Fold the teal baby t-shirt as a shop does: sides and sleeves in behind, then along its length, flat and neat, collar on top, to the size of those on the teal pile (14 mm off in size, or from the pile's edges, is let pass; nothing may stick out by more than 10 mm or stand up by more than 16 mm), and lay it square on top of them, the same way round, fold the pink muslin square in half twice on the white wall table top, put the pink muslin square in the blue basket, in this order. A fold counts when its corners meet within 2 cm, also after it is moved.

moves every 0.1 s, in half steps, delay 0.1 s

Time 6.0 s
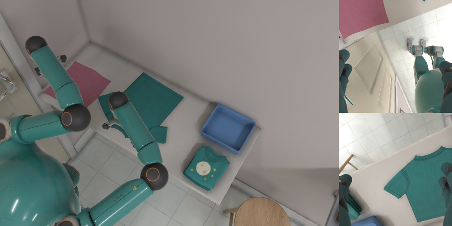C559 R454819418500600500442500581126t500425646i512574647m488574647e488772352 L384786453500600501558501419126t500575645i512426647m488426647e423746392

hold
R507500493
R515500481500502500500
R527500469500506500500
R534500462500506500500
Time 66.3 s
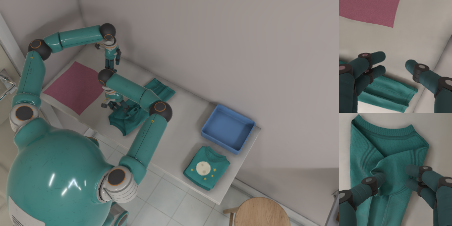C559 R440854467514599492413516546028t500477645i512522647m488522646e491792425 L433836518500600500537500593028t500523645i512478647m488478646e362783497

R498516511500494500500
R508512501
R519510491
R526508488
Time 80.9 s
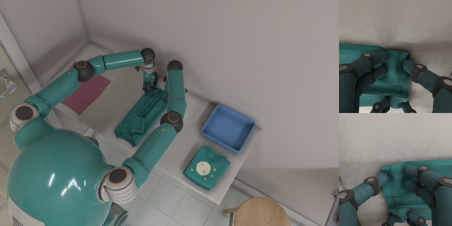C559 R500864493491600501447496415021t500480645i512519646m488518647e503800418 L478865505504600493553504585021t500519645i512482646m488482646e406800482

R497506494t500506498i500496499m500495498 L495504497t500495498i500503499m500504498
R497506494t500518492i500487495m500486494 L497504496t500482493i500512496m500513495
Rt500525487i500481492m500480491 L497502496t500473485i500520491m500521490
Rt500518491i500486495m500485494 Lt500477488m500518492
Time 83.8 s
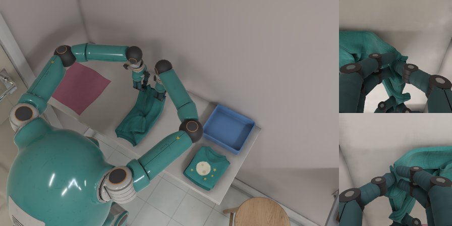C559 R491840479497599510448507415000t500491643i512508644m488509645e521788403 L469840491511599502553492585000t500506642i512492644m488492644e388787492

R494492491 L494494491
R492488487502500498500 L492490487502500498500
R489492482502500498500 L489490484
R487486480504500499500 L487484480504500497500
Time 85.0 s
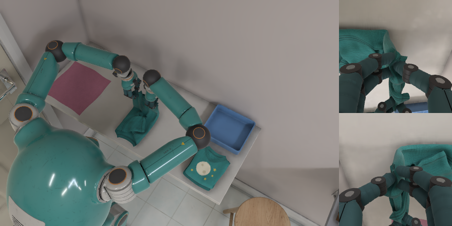C559 R482833463502598518448516416000t500491643i512508644m488508645e527784394 L460833476515598510552484584000t500506642i512492644m488492644e380781494

R470508452504500497500e509492482 L472508454506500497500
R470512454504500497500 L472514454506500497500
R472520454506500497500 L472520454504500497500
R473524458506500497500 L473522458506500497500
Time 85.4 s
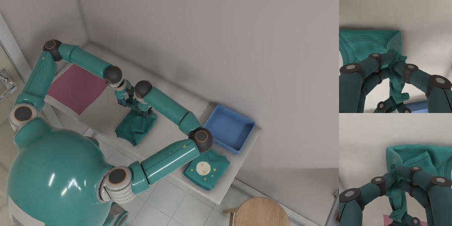C559 R476834453504598522449520417000t500491643i512508644m488508645e529783390 L454835465518597514552479583000t500506642i512492644m488492644e378781495

R475526460506500497500 L475526462506500497500
R478530463504500497500 L478530463506500497500
R481532469504500497500 L480534467506500497500
R484534474506500497500 L483536472
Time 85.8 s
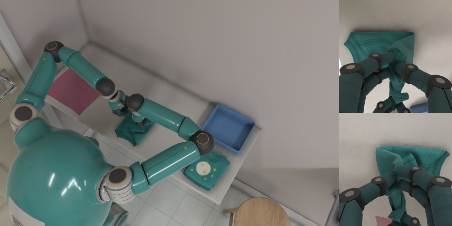C559 R470840444506596526449525418000t500491643i512508644m488508645e530785388 L448840457520596518551474582000t500506642i512492644m488492644e379784495

R486534476505500495500 L486534478504500497500
R487534480504500497500 L489534482506500497500
R489532486504500497500 L491532485506500497500
R494532489504500497500 L492532489504500499500
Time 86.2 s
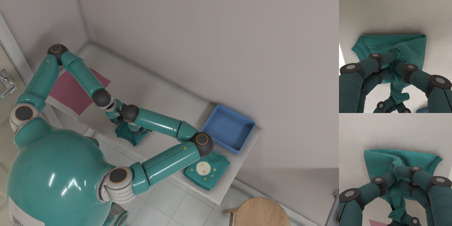C559 R467847439509595529450530419000t500491643i512508644m488508645e530790389 L445848452523595521550470581000t500506642i512492644m488492644e381788494

R494528491504500497500 L494528491504500499500
R495524493504500497500 L497524492504500497500
R497520494 L497520494
R497516496502500500500 L497516496
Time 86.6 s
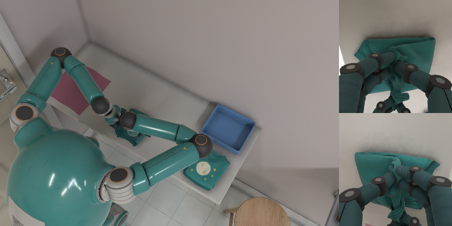C559 R466853437511594532450533420000t500491643i512508644m488508645e529794390 L444854450524594524550467580000t500506642i512492644m488492644e383792494

R498512498502500500500 L500512498502500500500
R500506500
L500502500
hold
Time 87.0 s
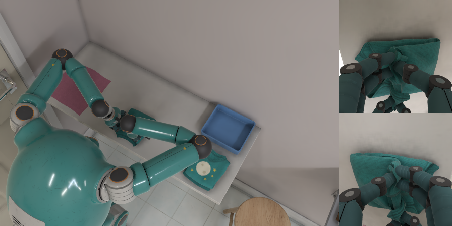C559 R466855437511594533450534420000t500491643i512508644m488508645e529796390 L444856449525594525550466580000t500506642i512492644m488492644e384794494

hold
R500504500 L498504500
R500506500502500498500 L498506500502500498500
R500508498 L500508500
R500510498502500500500 L500510500502500500500
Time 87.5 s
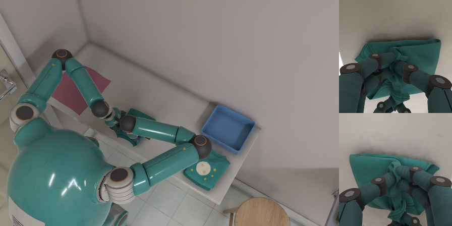C559 R466856437512593534451535420000t500491643i512508644m488508645e529797390 L444857449525593525550465579000t500506642i512492644m488492644e383795494

R498512500502500500500 L500512500502500500500
R498510500504500497500 L498510500504500497500
R500508500 L498508500
R500508498 L498508500
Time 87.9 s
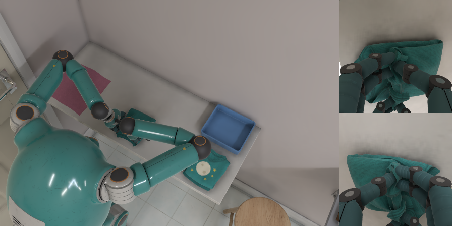C559 R465858437513593535451537421000t500491643i512508644m488508645e528799390 L444859449526593527549463579000t500506642i512492644m488492644e384796493

hold
hold
hold
hold
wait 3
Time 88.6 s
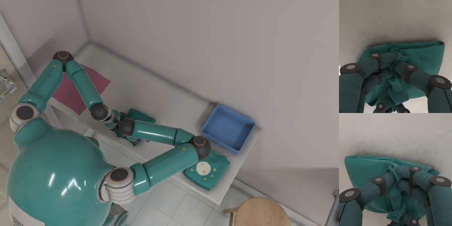C559 R465859437513593536451537421000t500491643i512508644m488508645e528799390 L443860449527592527549463579000t500506642i512492644m488492644e384797493

hold
Rt500525484i500482491m500480490 Lt500478486i500519490m500519490
R500498500t500514492i500492496m500490495 L500498500498500500500t500489493i500509495m500509495
R500498498498500502500t500496500i500507501m500506500 L500498498496500503500t500508501i500493500m500493500
R497498496496500503500t500485502i500515503m500515502 L498498498t500518503i500485502m500484502
R497498496494500503500t500483503i500517503m500517502 L497498496496500503500t500520504i500483502m500483502
R498496498t500485502i500513502 L497496496496500503500t500516503i500487502m500487502
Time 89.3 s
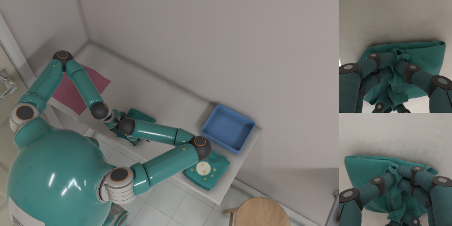C559 R465859436512593534451536421008t500487643i512513645m488512645e529799390 L443860449525593526550465579007t500512643i512487644m488488645e383797493

R498496498496500503500t500494501i500506501m500506501 L500496498496500503500t500506501i500495501m500495501
R497498496496500503500t500499500i500501500m500501500 L500496498496500503500
R500498498496500503500 L498498498t500499500
R500498498 L498498498498500500500
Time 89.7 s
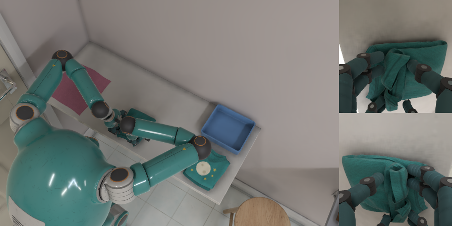C559 R465858436510594532450532420033t500474646i512525647m488524647e529798390 L443859448524594523550468580033t500526645i512476647m488476647e383796494

L500500498498500500500
hold
hold
hold
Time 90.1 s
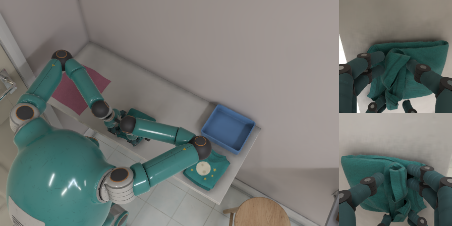C559 R465858435510595531450531419032t500475646i512524647m488524647e529798390 L443859448523595522550469581032t500525645i512476647m488476647e383796494

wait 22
R491496493491500506500 L499496492491500506500
R483494485482500511500 L497492482484500511500
R483492481478500514500 L492492479478500514500
R485492480478500514500 L488492478476500514500
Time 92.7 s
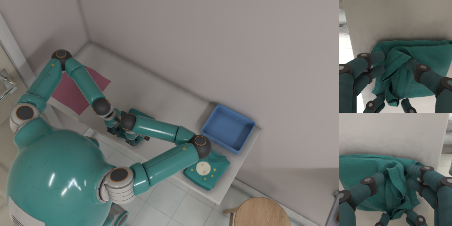C559 R462857433505597522449522417032t500475646i512524647m488524647e529797390 L442858445518597515552478583032t500525645i512476647m488476647e383795494

R487494480476500514500 L487494480476500514500
R487496482476500514500 L488498480476500514500
R489502482480500513500 L489502482480500513500
R489508484484500511500 L489506484484500511500
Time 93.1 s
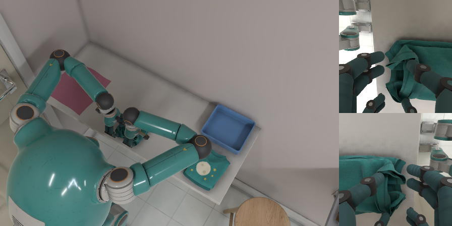C559 R459856428494600505447502415032t500475646i512524647m488524647e529797390 L439857441508600497553498585032t500525645i512476647m488476647e381796494

R491510485485500509500 L491510483485500509500
R492512487487500508500 L492512487487500506500
R492512489491500508500 L494512491489500506500e498506500
R495512493493500505500e500504500 L495512493493500505500
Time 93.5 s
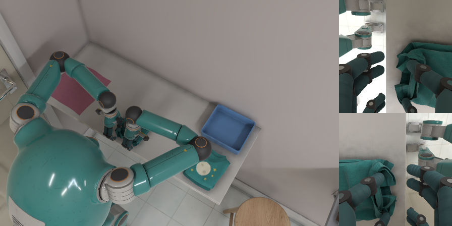C559 R457859425488599495448489415032t500475646i512524647m488524647e529799389 L437859437501599487553510584032t500525645i512476647m488476647e380799494

R497512494 L497512494496500503500
R497510494498500500500 L497510494
R497510494 L497508496
L498504498
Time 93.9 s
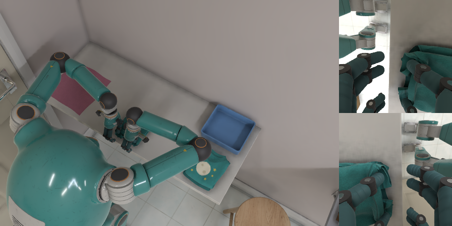C559 R456861423486599492448486416032t500475646i512524647m488524647e529800389 L436862436499599484552514584032t500525645i512476647m488476647e380800494

R500502498 L500502498
hold
hold
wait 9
R498492500t500498500i500502500m500502500 L500494500t500502500i500498500m500498500
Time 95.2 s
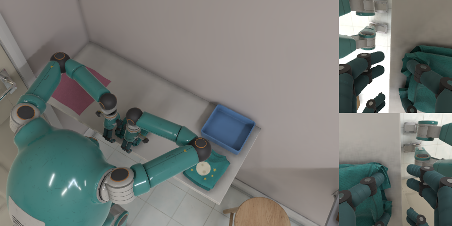C559 R456861423486599492448486416032t500475646i512524647m488524647e529801389 L436862436500599484552514584032t500525645i512476647m488476647e380800494

R500484500 L500486500
R500476502502500500500 L500476502502500500500
R503472506 L501472506
R508466513504500497500 L506466511504500497500
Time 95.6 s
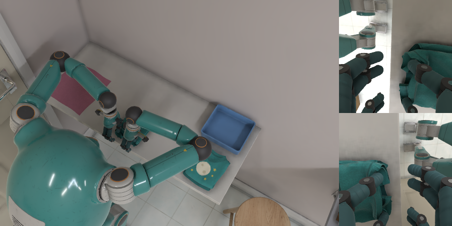C559 R456857423486599493448487416036t500473646i512526647m488526647e529799389 L436858436500599485552513584036t500527645i512474647m488474647e380799494

R513462520504500497500 L511462518
R519464527504500497500 L515464528504500497500
R524468535504500497500 L520468537504500497500
R529474542504500497500 L523474543504500497500
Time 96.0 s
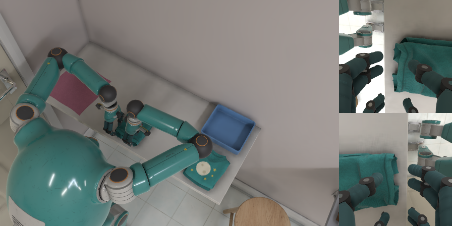C559 R459850428488599496448490415036t500473646i512526647m488526647e529794390 L439851441502599488553510585036t500527645i512474647m488474647e379793495

R532480547506500497500 L526478548506500497500
R533484549506500497500 L529484550506500497500
R535488549506500497500 L529488550506500497500
R534492547504500497500 L529492550504500497500
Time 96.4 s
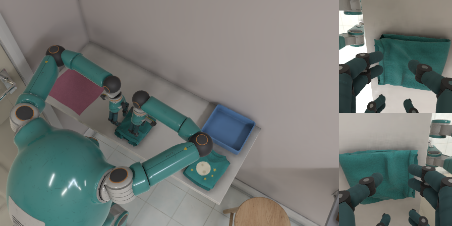C559 R466846438490599499447494415036t500473646i512526647m488526647e529791390 L445846451504600491553506585036t500527645i512474647m488474647e378790495

R532494545504500497500 L526492548504500497500
R528496544506500497500e495490509 L526496544506500497500
R525498540506500497500 L523498541e504490499
R524498533504500497500 L520500535504500497500
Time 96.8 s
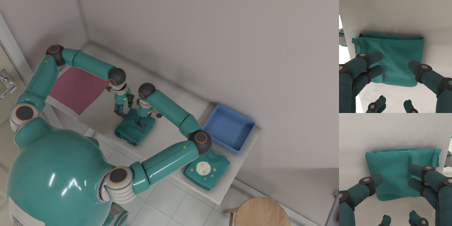C559 R473844448492600502447497415036t500473646i512526647m488526647e528790391 L451845461505600494553502585036t500527645i512474647m488474647e378789495

R521498527 L517498530504500497500
R516500522502500498500 L512500522
R511500514 L509500515
R505500507 L505500507
